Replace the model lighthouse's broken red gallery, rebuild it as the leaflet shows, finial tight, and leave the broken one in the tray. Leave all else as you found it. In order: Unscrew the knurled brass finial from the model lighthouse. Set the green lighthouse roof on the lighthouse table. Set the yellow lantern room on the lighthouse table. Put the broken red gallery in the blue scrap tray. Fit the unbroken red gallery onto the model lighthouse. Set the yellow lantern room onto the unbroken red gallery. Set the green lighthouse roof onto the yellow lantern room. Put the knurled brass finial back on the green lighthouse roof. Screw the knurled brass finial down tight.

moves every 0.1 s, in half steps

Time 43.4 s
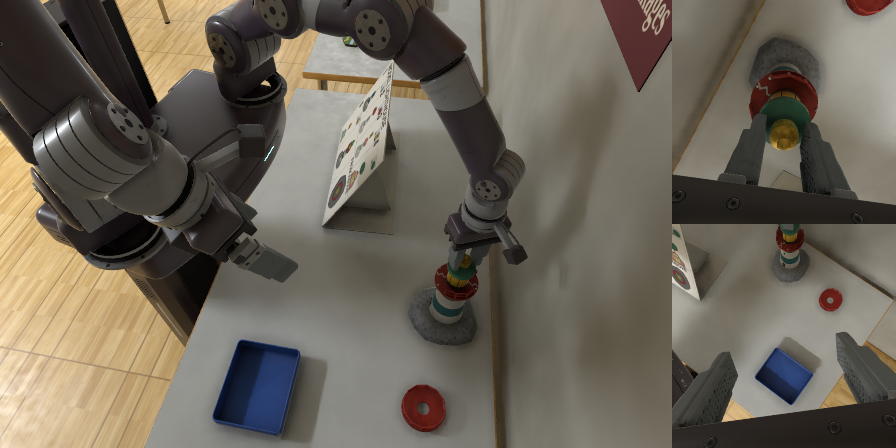C552 R477609326541588523556495418094e412518353 L558675362500600500401500487034e516570390

L498498500500606500500
L498498500500606500500
L498498502500604500500
L498498502500604500500
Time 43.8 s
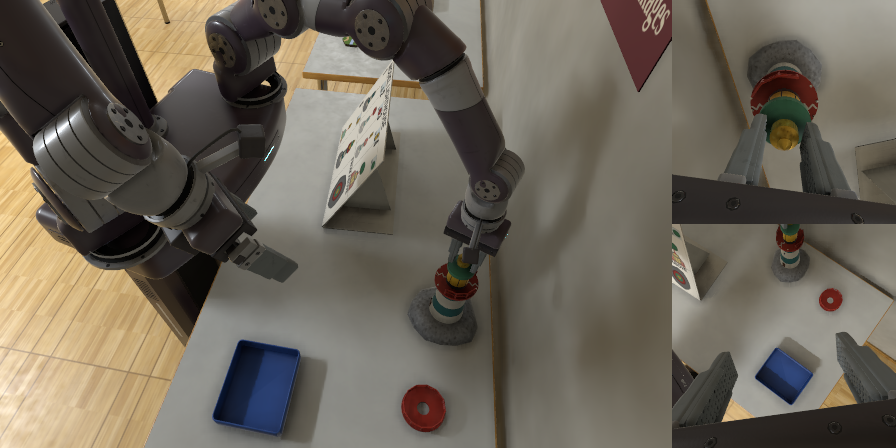C552 R477609326541588523556495418094e412518353 L558675362500600500422500562034e516569390

L498498502500604500500
L498498500500604500500
L498498500500604502500
L498498500500606502500
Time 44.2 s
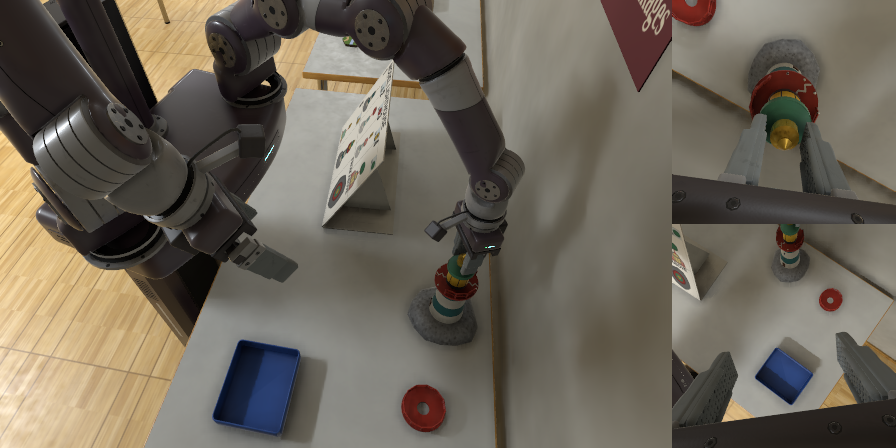C552 R477609326541588523556495418094e412518353 L558675362500600500480500598034e516570390

L498498502500606500500
L498498502500604500500
L498498502500604500500
L498498500500606500500
